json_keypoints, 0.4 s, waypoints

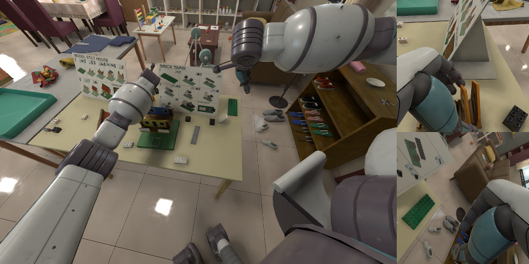R 519 -476 284, -25 -35 -91, 82 -57 0, 14, tips 22 34 153, 23 82 155, 9 54 92. L 982 -95 77, 41 -29 -87, -51 -86 5, 73, tips 21 -11 153, 30 -107 155, 6 -102 154. Base. Head -30 55. Camera 188 -36 651, 50 -29 -82, -50 -87 0
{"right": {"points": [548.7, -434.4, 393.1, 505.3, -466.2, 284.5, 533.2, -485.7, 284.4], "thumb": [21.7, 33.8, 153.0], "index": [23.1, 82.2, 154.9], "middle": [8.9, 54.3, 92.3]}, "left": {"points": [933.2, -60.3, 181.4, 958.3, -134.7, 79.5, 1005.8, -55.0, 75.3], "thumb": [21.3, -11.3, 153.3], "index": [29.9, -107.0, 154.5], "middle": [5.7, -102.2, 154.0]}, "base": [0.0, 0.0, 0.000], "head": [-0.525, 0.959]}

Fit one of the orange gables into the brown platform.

{"right": {"points": [548.8, -434.3, 392.8, 505.4, -466.2, 284.2, 533.2, -485.6, 284.1], "thumb": [21.7, 33.9, 153.0], "index": [23.1, 82.0, 154.9], "middle": [8.9, 54.4, 92.5]}, "left": {"points": [934.4, -56.4, 216.9, 958.6, -126.3, 114.7, 1003.1, -62.3, 111.2], "thumb": [21.2, -16.8, 153.3], "index": [29.5, -100.5, 154.5], "middle": [5.7, -102.4, 153.9]}, "base": [0.0, 0.1, 0.000]}
